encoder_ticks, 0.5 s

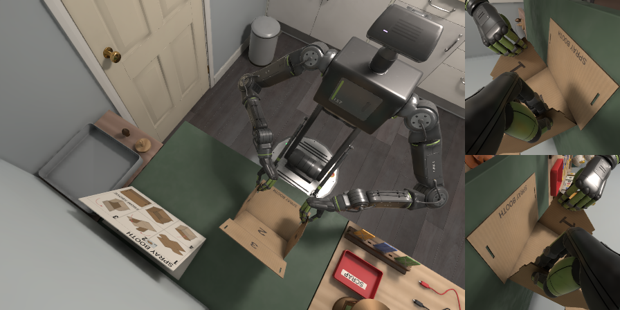R joints 28 41 -46 113 42 -39 -56, 511 -97 93, 79 1 -62, -1 100 1, 0, tips 16 33 123, 23 46 124, 5 45 124, -12 47 121, -28 49 109. L joints 29 47 -50 114 40 -34 -51, 507 121 92, 79 0 -61, -1 100 -1, 0, tips 15 -33 123, 20 -45 124, 4 -46 123, -12 -46 121, -28 -49 109. Torso joints 422. Base. Camera 860 -14 1177, -33 -23 -91, -62 79 3
2368,2518,1523,3330,2523,1601,1408,0,16,33,123,23,46,124,5,45,124,-12,47,121,-28,49,109,2382,2584,1484,3344,2507,1656,1466,0,15,-33,123,20,-45,124,4,-46,123,-12,-46,121,-28,-49,109,422,0,0,2048

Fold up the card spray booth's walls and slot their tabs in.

2286,2519,1517,3324,2456,1662,1414,0,19,53,116,20,35,119,4,41,122,-12,48,122,-28,49,109,2299,2580,1483,3337,2433,1708,1477,0,17,-52,116,19,-35,119,5,-44,122,-12,-45,121,-28,-50,109,422,0,0,2048
